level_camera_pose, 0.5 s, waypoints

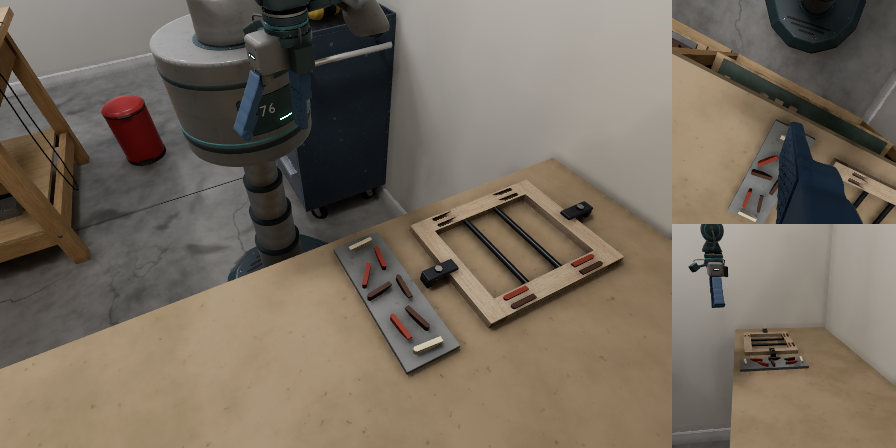R -81 347 565, -1 100 0, 81 1 58, 90. Base. Camera 628, -3 73 68, 100 5 0
R480587391499600500581501558090 B500500500

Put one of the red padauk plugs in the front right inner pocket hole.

R512594406500600500582500558090
